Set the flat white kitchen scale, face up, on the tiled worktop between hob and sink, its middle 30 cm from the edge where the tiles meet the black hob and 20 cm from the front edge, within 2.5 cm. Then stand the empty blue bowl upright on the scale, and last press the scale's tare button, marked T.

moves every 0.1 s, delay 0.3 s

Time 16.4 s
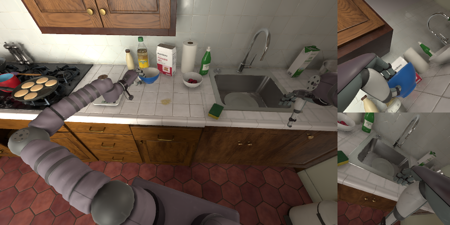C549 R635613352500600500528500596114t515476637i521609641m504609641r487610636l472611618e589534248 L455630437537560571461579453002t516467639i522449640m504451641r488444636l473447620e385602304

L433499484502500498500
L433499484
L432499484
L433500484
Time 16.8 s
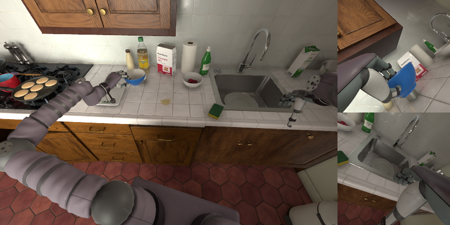C549 R635613353500600500528500596114t515476637i521609641m504609641r487610636l472611618e589534248 L432630432538559571461580454002t516467639i522449640m504451641r488444636l473447620e381602293

L436502485501500499500
L446510487
L458518490
L475522493
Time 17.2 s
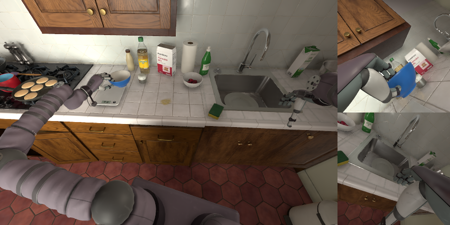C549 R635613353500600500528500596114t515476637i521609641m504609641r487610636l472611618e590534248 L409631427539558572462581455002t516467639i522449640m504451641r488444636l473447620e380604287

L488521496
L497513498
L500505499502500500500r500504498
hold
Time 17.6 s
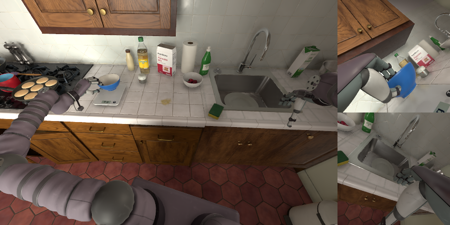C549 R635613353500600500528500596114t515476637i521609641m504609641r487610636l472611618e590534248 L395637424539558572463581455002t516467639i522449640m504451640r488444636l473447620e379609287

hold
hold
hold
hold
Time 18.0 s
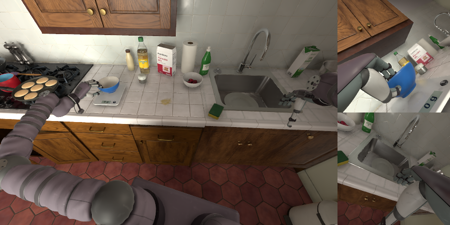C549 R635613353500600500528500596114t515476637i521609641m504609641r487610636l472611618e590534248 L394640424539557572462581456002t516467639i522449640m504451640r487444635l473447620e379611287

L502497498
hold
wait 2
L498503499
L495508500t500481494i498513494
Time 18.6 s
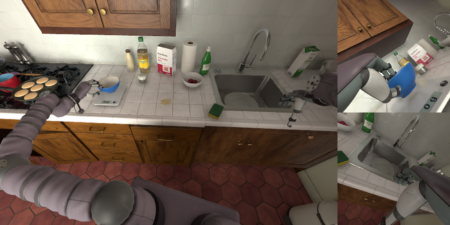C549 R635613353500600500528500596114t515476637i521609641m504609641r487610636l472611618e590534248 L395640423539557572462581456002t516467639i522449640m504451640r487444635l473447620e379611287

L495511500
L497509500502500500500
hold
L501502498501500500500t500485496i499509496m500505497r501502499
Lt500495499i500503499m500502499r500501500
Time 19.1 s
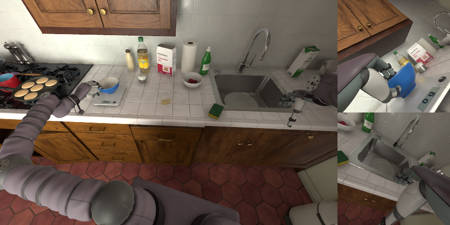C549 R635613353500600500528500596114t515476637i521609641m504609641r487610636l472611618e590534248 L393643424539557572462581456002t516467639i521449640m504451640r487444635l473447620e379614288

Lt500501500i500499500m500499500r500499500l500499500
L500499499t500503500i500497500m500497500r500497500l500496500
L500499499500500500500t500505500i500495500m500495500r500495500l500494500
Lt500508500i500492500m500491499r500494499l500493500
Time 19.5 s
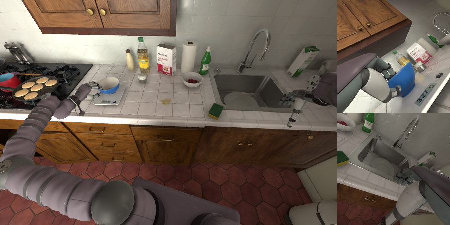C549 R635613353500600500528500596114t515476637i521609641m504609641r487610636l472611618e590534248 L393644424539557573462582457003t515468639i521449641m504450641r487444636l473447620e379615288

Li500494500r500493500l500495500
Lt500503500i500497500m500496500r500499500
Lr500504501l500498501
Lt500499500
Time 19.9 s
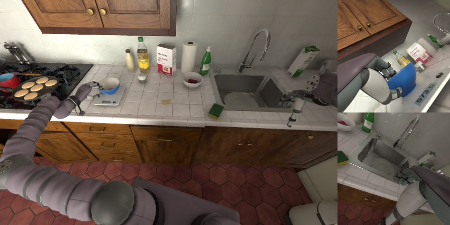C549 R635613353500600500528500596114t515476637i521609641m504609641r487610636l472611618e589534248 L393644424539557573462582456018t515475639i521442641m504442640r487437635l473440620e379615288

Lr500503500
hold
hold
L500494498t500513500i500488500m500488500r500489500l500488500
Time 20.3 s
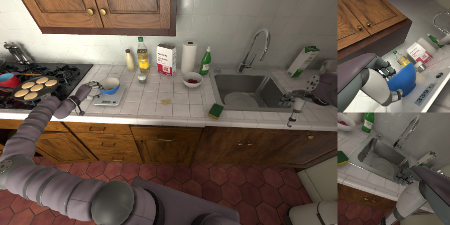C549 R635613353500600500528500596114t515476637i521609641m504609641r487610636l472611618e589534248 L393644424539557573462582456021t515476639i521440641m504440640r487439636l473437621e379615288

L499490497t500525500i500478500m500481500r500478500l500476500
L498485496t500531500i500470500m500468500r500472501l500469500
L498483496t500531500i500469500m500475502r500470500l500471499
L498479495m500479500r500478499
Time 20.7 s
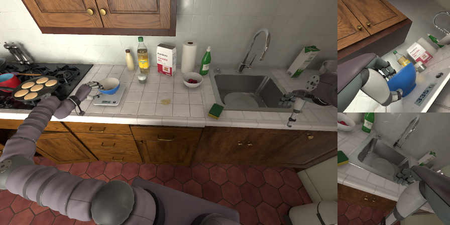C549 R635613353500600500528500596114t515476637i521609641m504609641r487610636l472611618e589534248 L393644424539557573462582456035t515483640i521433641m504433640r487433636l473429621e379614288

L500477494499501500500m500489499l500493499
L508479494497502501500l500499500
L518486495495503502500l500499500
L529494497493504502500
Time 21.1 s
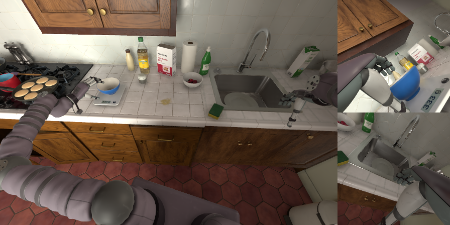C549 R635613353500600500528500596114t515476637i521609641m504609641r487610636l472611618e590534248 L392638423539557573462582456105t515519639i521398641m504400641r487398636l473395621e379610286

L537500498491506503500
L541504498490506503500
L542505499489507503500
L542505498489506503500
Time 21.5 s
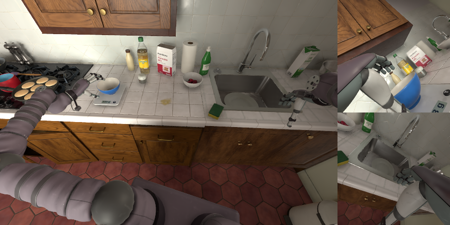C549 R635613353500600500528500596114t515476637i521609641m504609641r487610636l472611618e590534248 L398634421541562567459578453107t515519639i521397641m504397640r487396636l472393620e380602287

L541505499489506503500
L536504498491505503500
L528503499493505503500
L517501498
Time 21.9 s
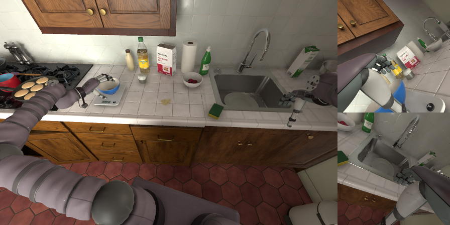C549 R635613353500600500528500596114t515476637i521609641m504609641r487610636l472611618e589534248 L413637421543571555453570447107t515519639i521397641m504397640r487396636l472394621e383593291

hold
hold
hold
L501504499
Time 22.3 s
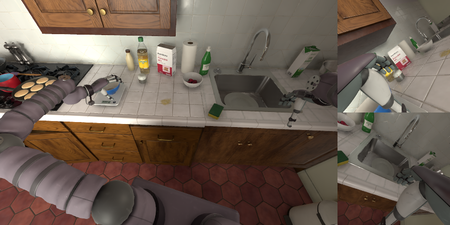C549 R635613353500600500528500596114t515476637i521609641m504609641r487610636l472611618e589534248 L422639420544577547448564444107t515519639i521397641m504397640r487396636l472394621e385589294

L501510500
L501513499
L501511499
L501509499
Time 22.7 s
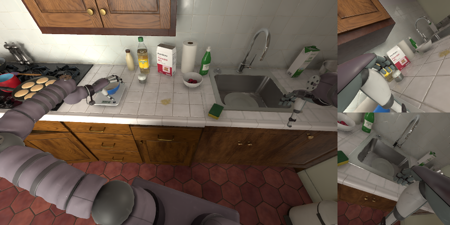C549 R635613353500600500528500596114t515476637i521609641m504609641r487610636l472611618e589534248 L422640420543577547448564444107t515519639i521397641m504397640r487396636l472394621e385589295

L501508499
Lt500501500
L500505499500500499500
L500496499
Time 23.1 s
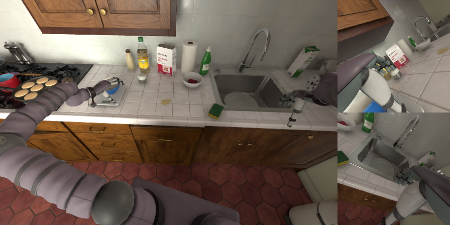C549 R635613353500600500528500596114t515476637i521609641m504609641r487610636l472611618e589534248 L422643420543577547448564444106t515518639i521397641m504397640r487396636l472394621e385591295

L499484498t501508497i500494500m500494500r500494500l500496498
L497466491t501511496l500495498
L493452482t501508497
L489446471t500501500
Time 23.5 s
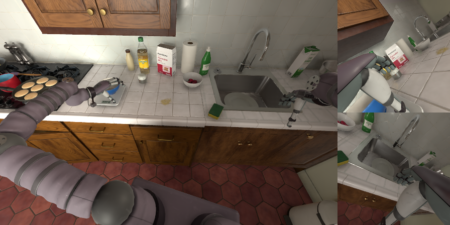C549 R635614353500600500528500596114t515476637i521609641m504609641r487610636l472611618e589534249 L422642421543577546448564443109t515519639i521395641m504395641r487394636l472392620e385590295

L487451466i500499500
L488461469
L492472476
L496484486
